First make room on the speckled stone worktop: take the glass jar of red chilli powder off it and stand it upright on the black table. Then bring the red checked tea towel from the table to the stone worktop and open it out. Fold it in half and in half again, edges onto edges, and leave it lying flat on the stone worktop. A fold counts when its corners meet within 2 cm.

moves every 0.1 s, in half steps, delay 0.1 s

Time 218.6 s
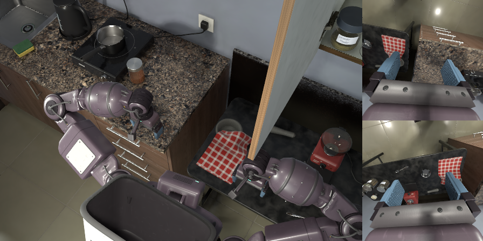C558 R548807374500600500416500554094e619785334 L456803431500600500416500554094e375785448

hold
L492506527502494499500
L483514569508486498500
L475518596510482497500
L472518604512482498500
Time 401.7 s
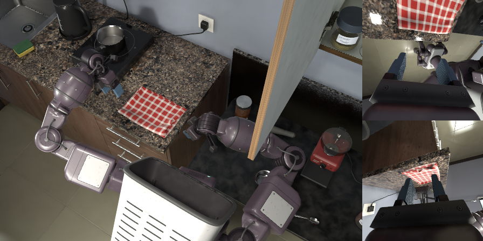C558 R497837449462585536432501427039e591831410 L417815485529594482579466450070e361808426

hold
hold
hold
hold
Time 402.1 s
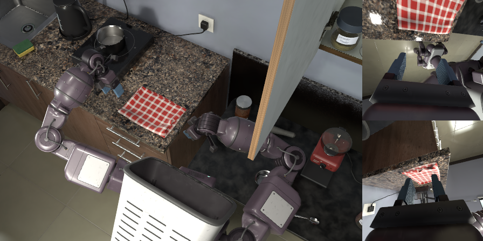C558 R498837449462585536432501427039e591831410 L417816485529594482579466450070e361808426

L500500500
hold
hold
hold
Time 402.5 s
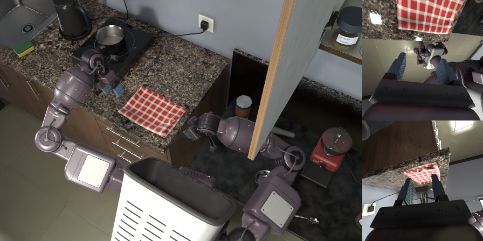C558 R498837449462585536432501427039e591831410 L417816485529594482579466450070e361808426

done
